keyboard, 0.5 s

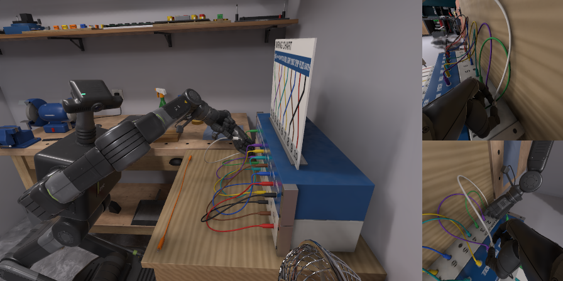R 74 338 767, 74 55 -38, 24 31 92, 1, tips 18 34 107, 19 56 109, 7 46 62, -10 43 56, -22 42 50. L 175 473 911, 81 58 0, 11 -16 98, 1, tips 18 -35 107, 18 -56 109, 7 -46 63, -10 -43 56, -22 -42 51. Base. Camera 513, -2 41 91, 100 4 0

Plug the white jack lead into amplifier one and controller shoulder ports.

R> a1 x1 L> a2 x1 thumb -1 11 8 index -3 -12 9 middle 0 1 4 ring 1 0 3 little 0 0 3
